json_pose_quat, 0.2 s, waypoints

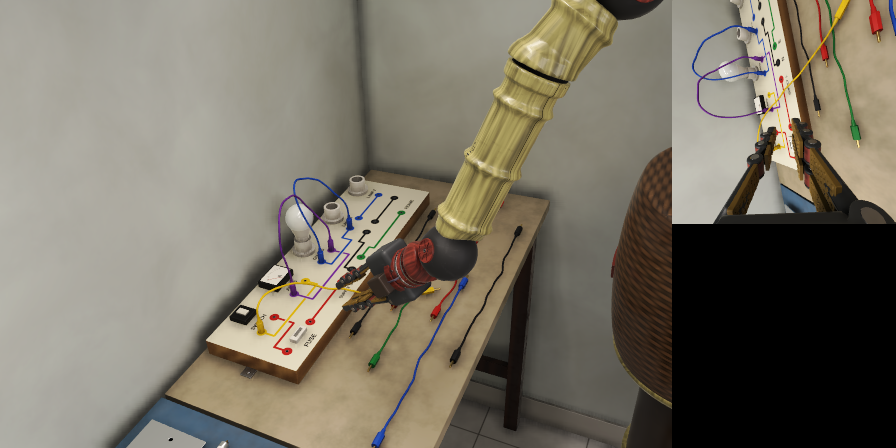R 605 220 133, 73 -22 -65, -63 15 -76, 25. Base. Camera 145 1004 878, 43 -71 -55, -88 -46 -9
{"arm": {"position": [0.605, 0.220, 0.133], "rotation": [0.242, -0.554, 0.720, -0.340], "gripper": 0.025}, "base": [0.000, 0.000, 0.000]}

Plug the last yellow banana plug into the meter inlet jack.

{"arm": {"position": [0.592, 0.204, 0.140], "rotation": [0.245, -0.406, 0.832, -0.288]}}
